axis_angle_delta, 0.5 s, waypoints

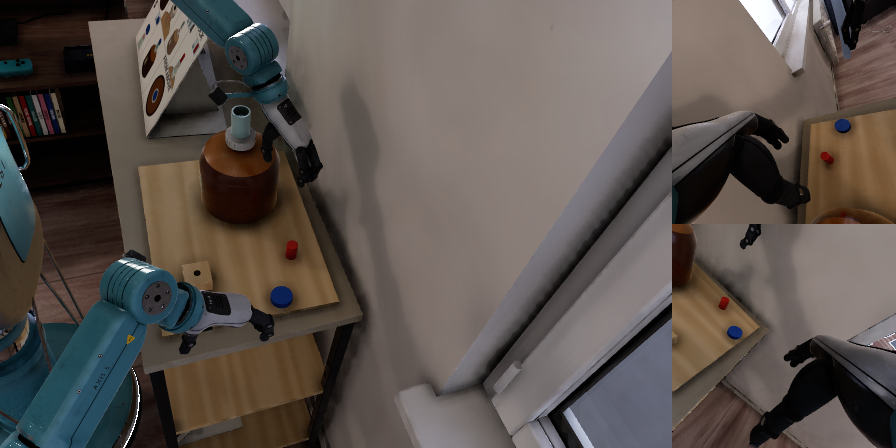R 402 -296 169, 0 0 -100, 100 0 0, 96, tips 15 -12 123, 21 106 124, 4 106 125. L 584 -4 213, -1 2 -100, -59 81 2, 69, tips 15 -5 124, 24 -88 125, 6 -89 125. Camera 311 -713 955, 32 57 -76, 93 -34 14

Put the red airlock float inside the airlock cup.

right position: 0.0 0.0 0.0; rotation: 0.56 -0.77 0.31 0.1
left position: 1.0 -5.7 -13.3; rotation: -0.05 -0.04 1.00 20.0; thumb: 0.0 0.1 0.0; index: 0.0 0.0 0.0; middle: 0.0 0.0 0.0
